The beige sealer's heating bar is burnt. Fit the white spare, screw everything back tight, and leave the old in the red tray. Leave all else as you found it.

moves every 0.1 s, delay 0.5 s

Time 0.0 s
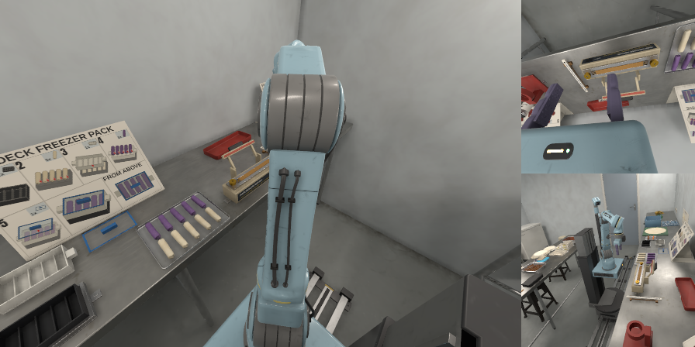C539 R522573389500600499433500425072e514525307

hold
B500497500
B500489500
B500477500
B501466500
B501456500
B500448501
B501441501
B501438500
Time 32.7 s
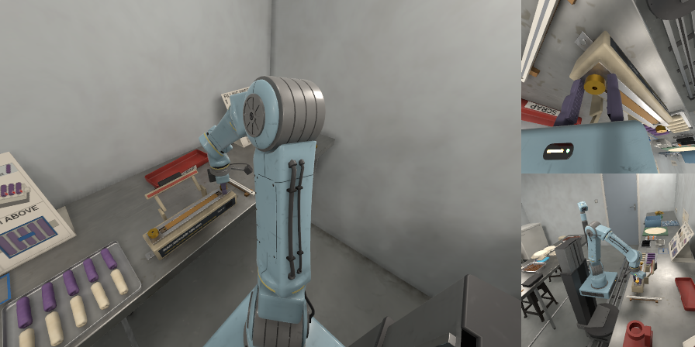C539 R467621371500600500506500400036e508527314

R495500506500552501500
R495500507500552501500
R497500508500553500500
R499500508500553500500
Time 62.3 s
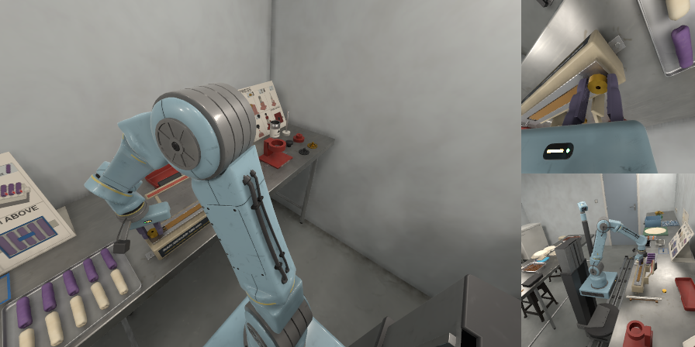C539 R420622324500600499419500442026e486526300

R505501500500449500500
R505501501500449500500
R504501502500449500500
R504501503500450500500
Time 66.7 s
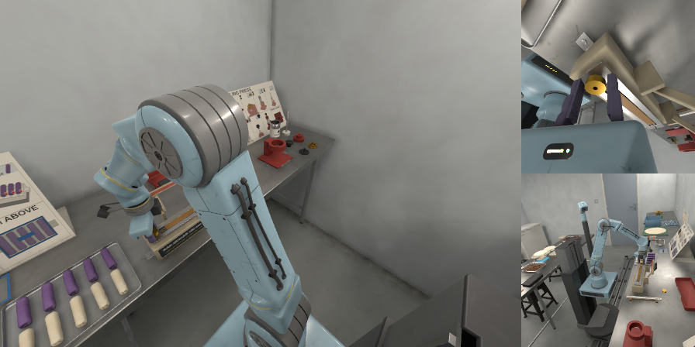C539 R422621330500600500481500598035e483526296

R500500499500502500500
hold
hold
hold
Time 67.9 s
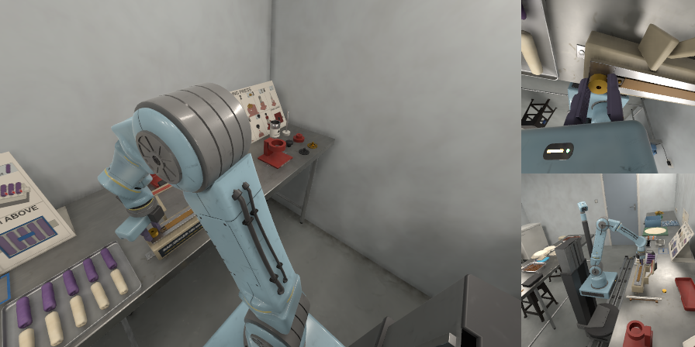C539 R423622329500600500509500600025e484526295

R496500495501447500500
R497500495501447500500
R498500494501447500500
R499500494501446500500
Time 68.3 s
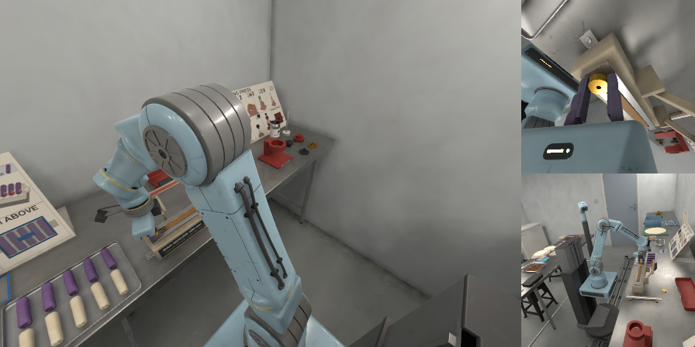C539 R421622328500600499435500576025e484526297

R500500494501446500500
R501500494501447500500
R502500494501447500500e507499505
R503500495501447500500
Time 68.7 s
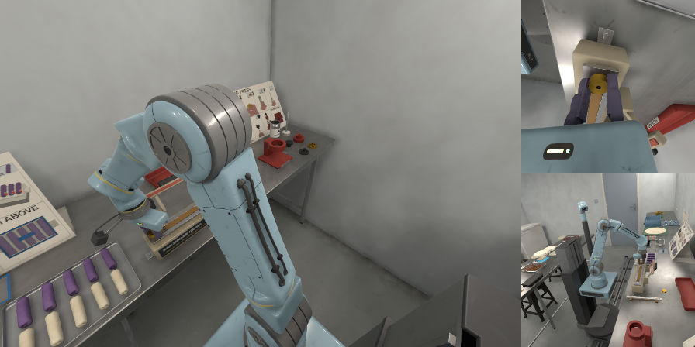C539 R420622326500600499400500498025e484527299

R504501496500448500500
R504501496500449500500
R505501497500449500500
R505501498500449500500
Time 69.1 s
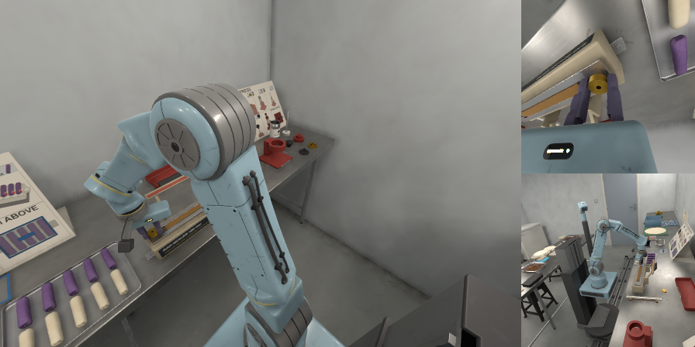C539 R421621324501600499425500434025e486526300

R505501499500449500500
R505501500500449500500
R505501501500449500500
R504501502500448500500
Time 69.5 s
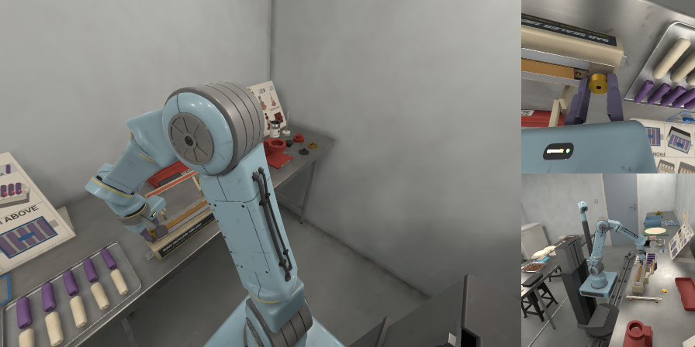C539 R423621323501600500492500400025e488526301

R504501503500450500500
R503501504500449500500e506502512
R502502504500449500500
R501502503500457500500
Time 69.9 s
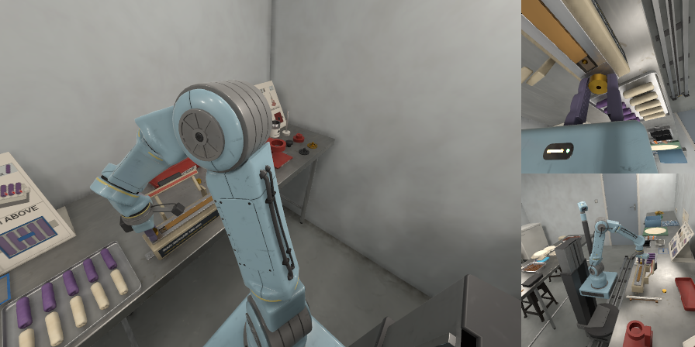C539 R425621324500600500563500423025e491526303

R500502502500466499510
R500502501500480499500
R500501500500492500500
hold
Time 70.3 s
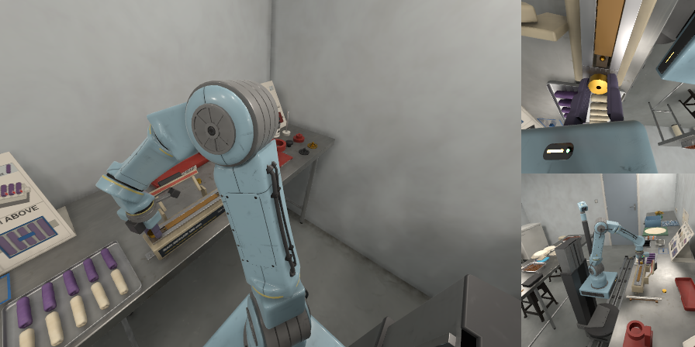C539 R426621326500600500599500486025e493527307

hold
hold
R501500498500516500500
R503500496500532500500
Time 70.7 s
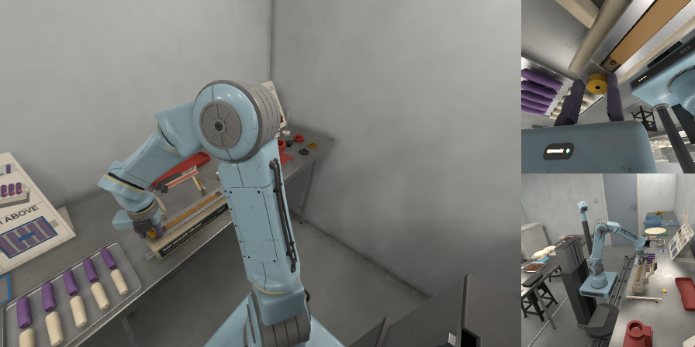C539 R426621327500600500598500520035e494527310

R502500494500542500500
R499500494500548501500
R497500493500550501500
R496500494500552500500
R495500495500551500500
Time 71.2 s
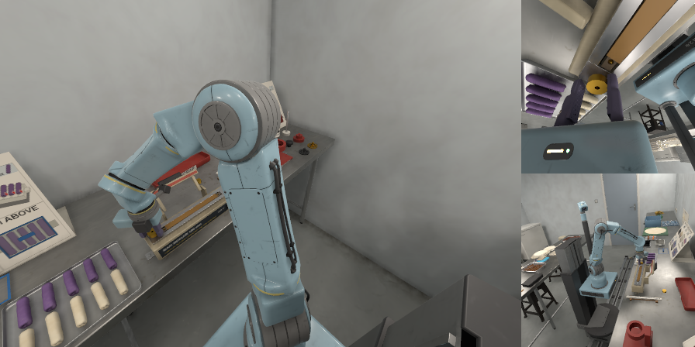C539 R427621325500600500599500489035e494527307

R494500496500551500500
R493499497500550500500
R492500499500551500500
R493500500500550500500
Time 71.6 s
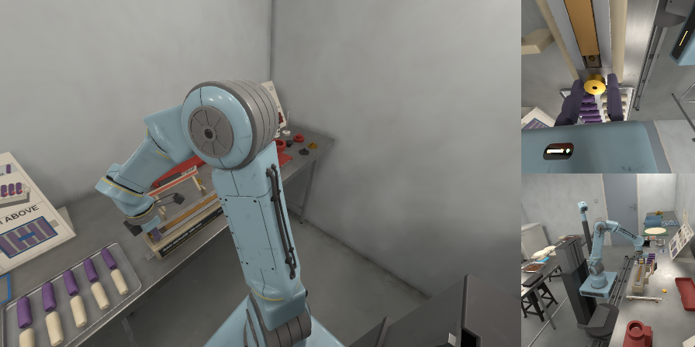C539 R426622323500600500572500430035e492526303

R493500501500551500500
R493500503500551500500
R493500504500551500500
R494500505500552500500
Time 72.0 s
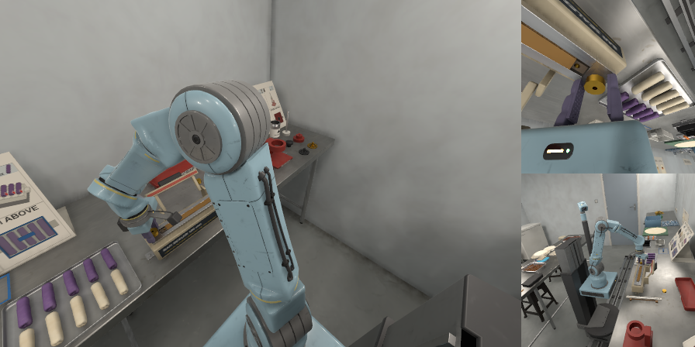C539 R423622322500600500495500400035e489526301

R496500506500553500500
R497500507500553501500
R498500508500554501500
R500500508499554500500
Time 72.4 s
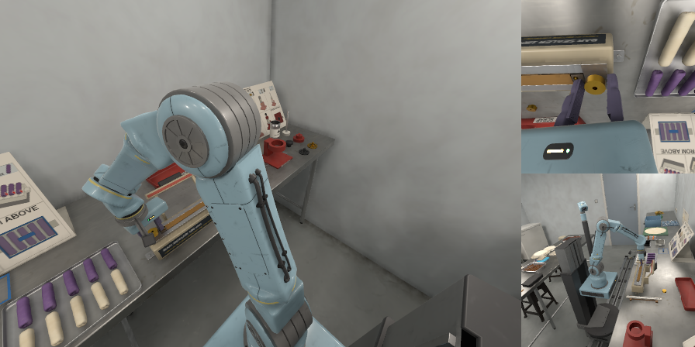C539 R420622323500600500434500425035e486526300

R502500508499555500500
R503500508500555500500
R504499506500554500500
R506499506500555501500
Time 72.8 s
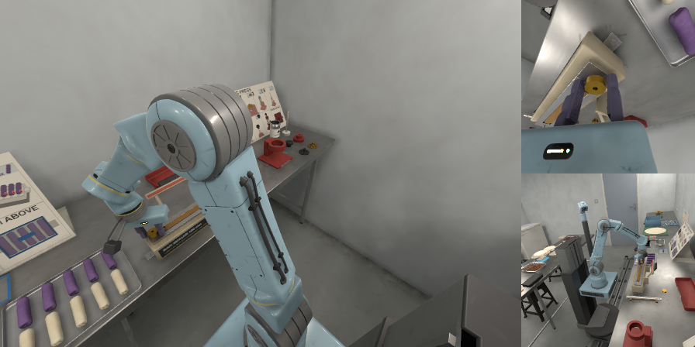C539 R419622326500600500400500506035e484527299

R507500504500554501500
R507500502500553500500
R508500501499553500500
R507500499499548500500
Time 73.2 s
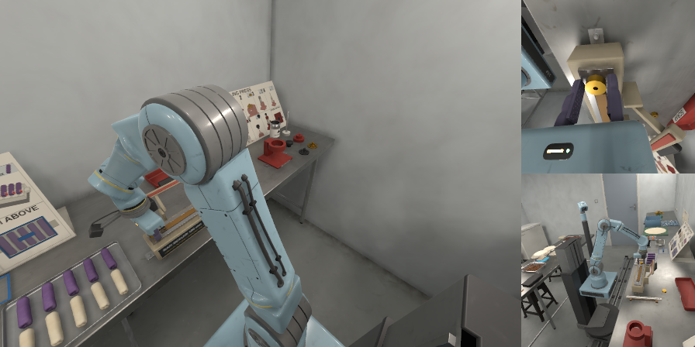C539 R420622329500600500428500570035e483527297

R505500497500537500500
R502500496500524500465
R501500498
R500500499500502500500
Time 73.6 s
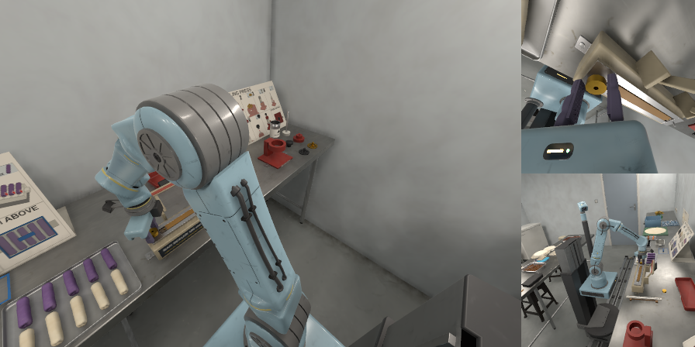C539 R423622330500600500510500599035e483526295

hold
R500500499500500500500
hold
R499500500500492500500
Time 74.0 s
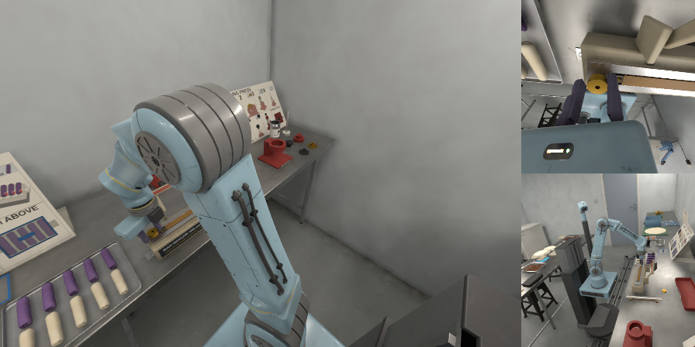C539 R424621329500600500538500592027e484526293

R497500500500477500500
R496500500500462500500e501501507
R495500500500453500500
R494500499501449500500
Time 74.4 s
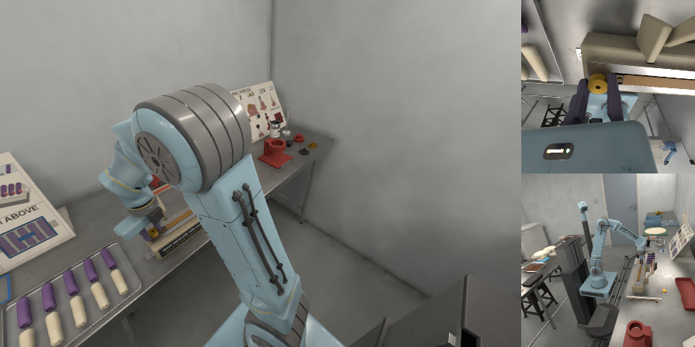C539 R424621329500600500539500592027e484526293

R494500497501447500500
R495500496501446500500
R495500495501446500500
R496500495501446500500
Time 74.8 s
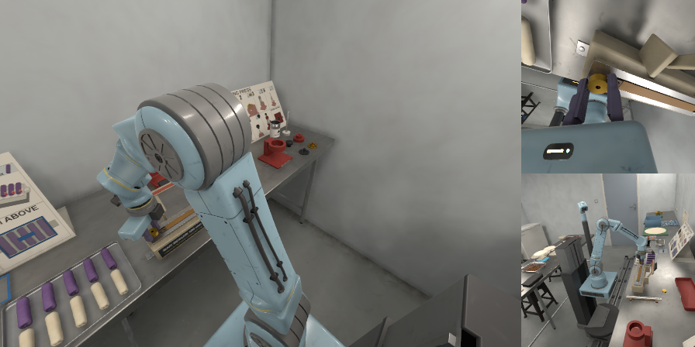C539 R422621329500600500480500598027e484526295

R497500494500447500500
R498501494500446500500
R499501494501447500500
R501501493500446500500
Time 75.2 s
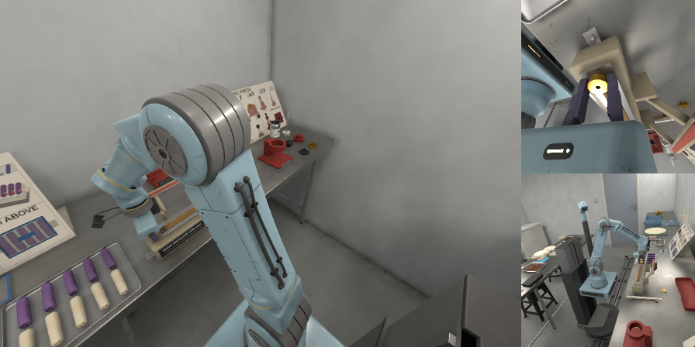C539 R420621328500600500416500555027e483527297

R502501494500446500500e506499505
R503501494500447500500e507499505
R504501495500448500500e506500504
R504501496500449500500
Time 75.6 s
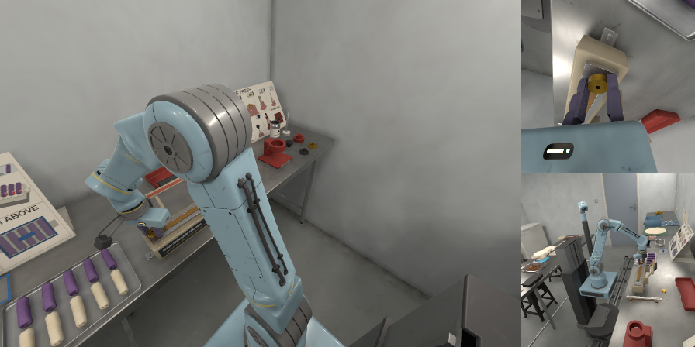C539 R420621326500600500401500488027e484527299

R505501497500450500500
R505501498500449500500
R505501499500449500500
R505501500501449500500
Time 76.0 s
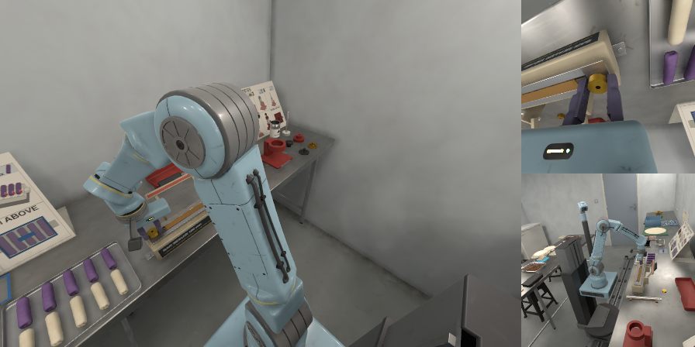C539 R421621323500600499447500415027e487526300

R505501501501449500500
R505501502500448500500
R504502503500449500500
R503502504500449499500e505501511
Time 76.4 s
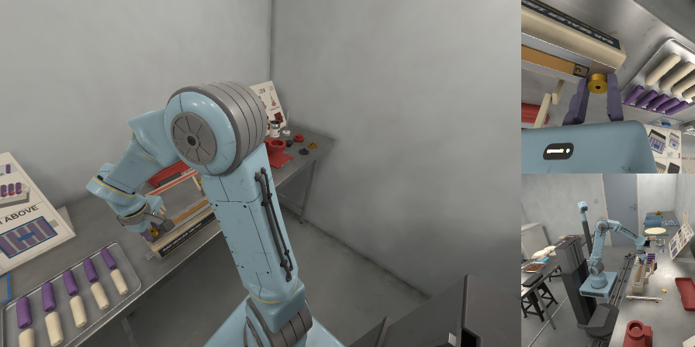C539 R423621323500600499511499401027e489526301

R502502504500449499500e505502513
R502502505500449500500
R501500504500456500500
R500498503500466499500
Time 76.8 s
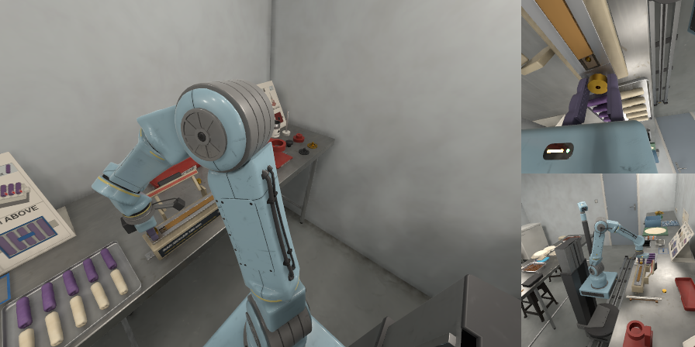C539 R426621324500600500577500436027e492526303

R499497501500480499500
R500498500499493500500
hold
hold
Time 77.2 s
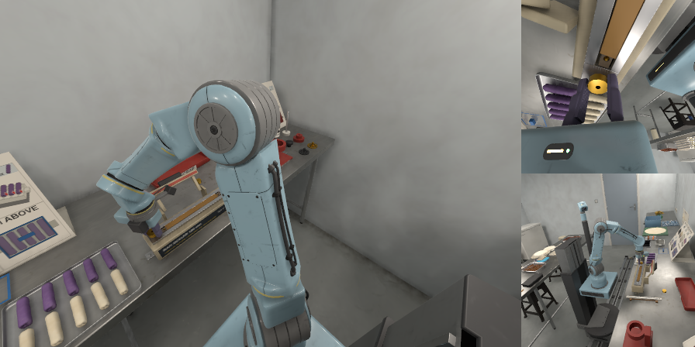C539 R426621326500600501600500502027e494526307

R500493499
R497487501
R485486509
R472488519
